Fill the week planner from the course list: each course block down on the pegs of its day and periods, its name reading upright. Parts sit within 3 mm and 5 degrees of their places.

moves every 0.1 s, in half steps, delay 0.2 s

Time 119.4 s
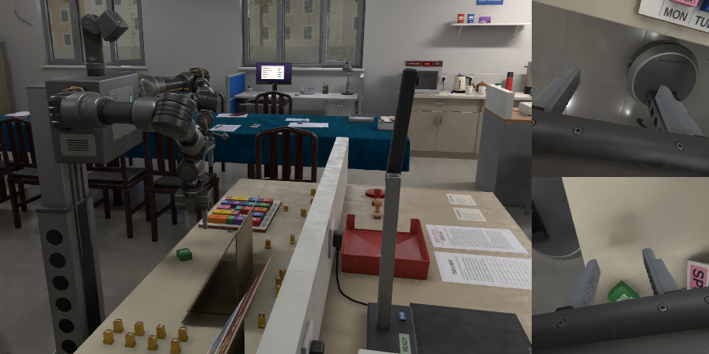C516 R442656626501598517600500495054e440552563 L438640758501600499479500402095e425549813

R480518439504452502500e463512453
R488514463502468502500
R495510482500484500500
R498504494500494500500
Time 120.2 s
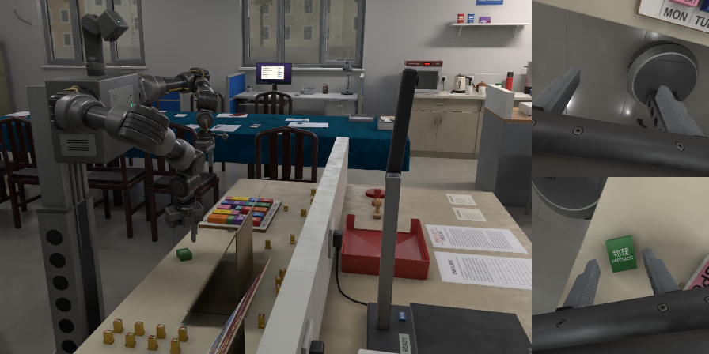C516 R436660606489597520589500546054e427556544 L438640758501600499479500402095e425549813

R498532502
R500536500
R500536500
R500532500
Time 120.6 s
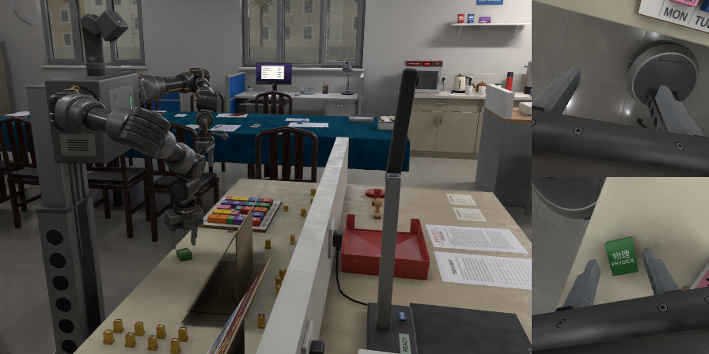C516 R436663606489597520589500545054e428559545 L438640758501600499479500402095e425549813

R500524500
R500516500
R500508500
R500504500500500500474
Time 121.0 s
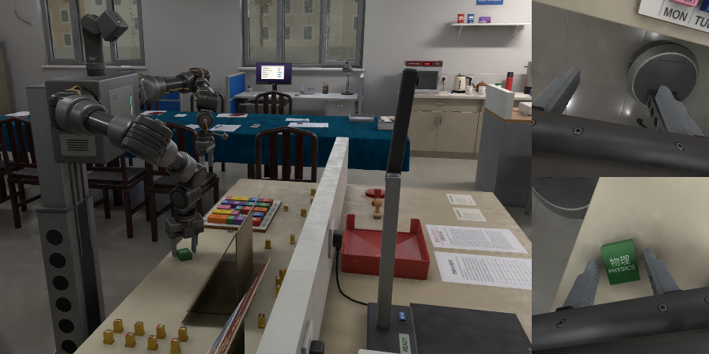C516 R436670607489597520589500546054e428564546 L438640758501600499479500402095e425549813

hold
hold
hold
hold
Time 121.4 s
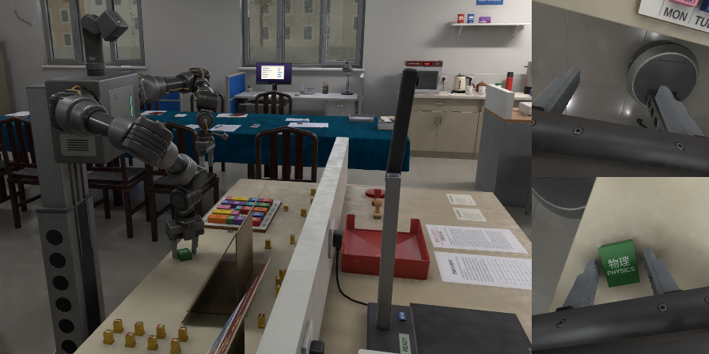C516 R436671607489597520589500545050e428565547 L438640758501600499479500402095e425549813

hold
hold
R498490500
R498476500
R500454500
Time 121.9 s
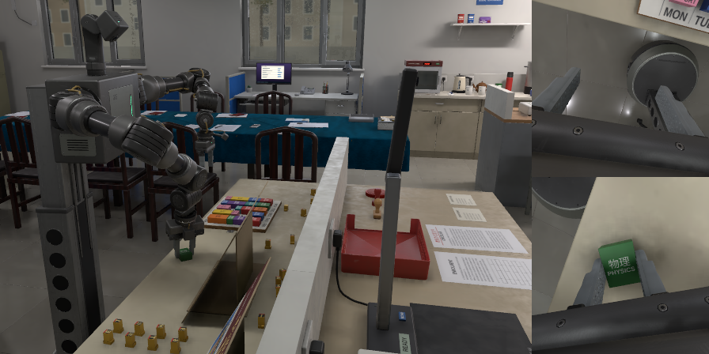C516 R436671607489597520589500545037e428565547 L438640758501600499479500402095e425549813

R502440504500504500500
R514438525500520500500e509458509
R529452552500540500500e524470528
R545466581500562500500
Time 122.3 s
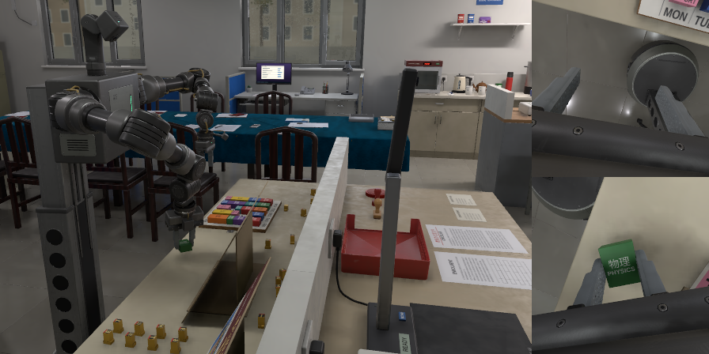C516 R436662607490597521590500544037e428559545 L438640758501600499479500402095e425549813

R556480600500576500500
R561490608500584500500
R563496610500588500500
R561498608500588500500
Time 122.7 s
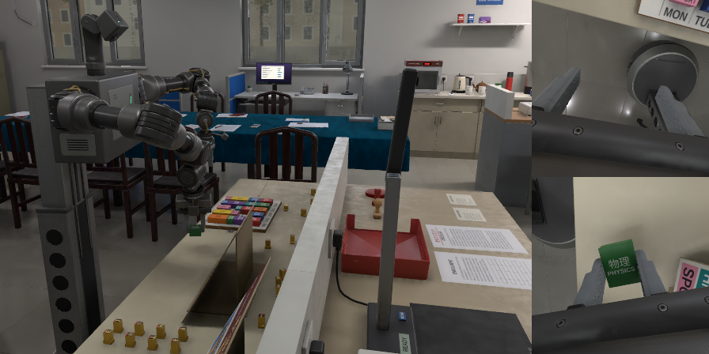C516 R446655623499597522600500502037e434556553 L438640758501600499479500402095e425549813

R561498608502588500500e548508619
R561498608500588498500e544506625
R563498606500588498500
R561498608500588500500
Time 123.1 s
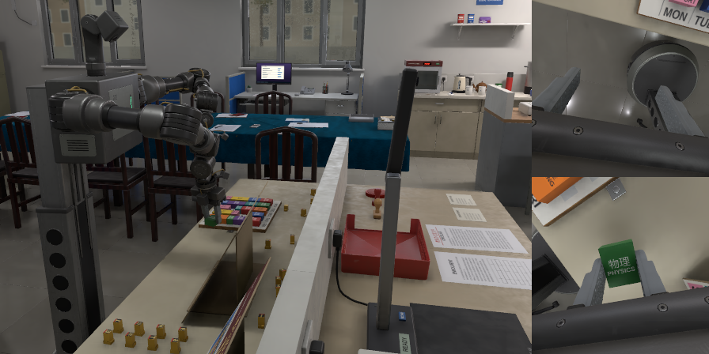C516 R458655644511598519584501445037e445559574 L438640758501600500479500402095e425549813

R559502606500590500500
R557502604500588498500
R558506600498586498500
R550510591498578498500
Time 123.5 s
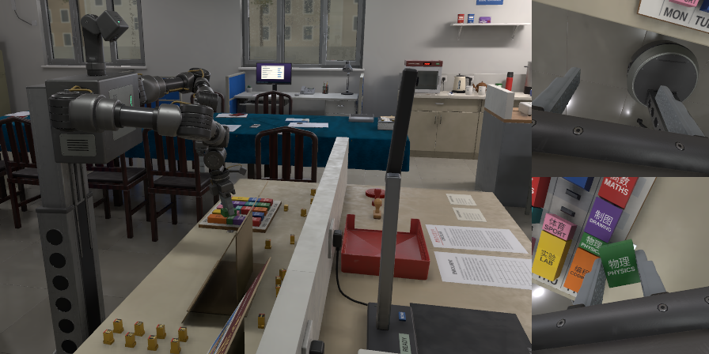C516 R470655665520598509538501407037e451562601 L438640758501600500479500402095e425549813

R541514575500566500500
R529516554500546498500
R520514531500530498500
R509510513500514498500
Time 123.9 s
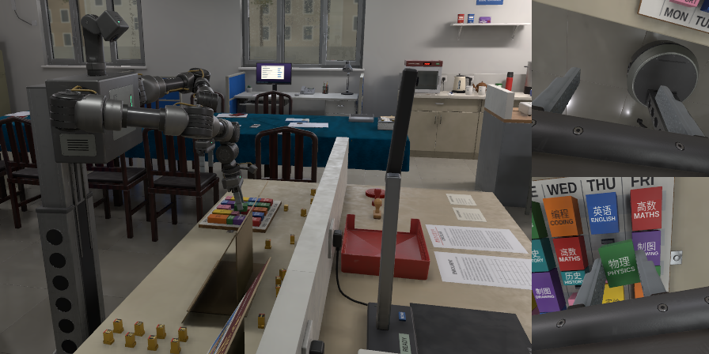C516 R480657683522598498489500401037e448567628 L438640758501600499479500402095e425549813

hold
hold
hold
hold
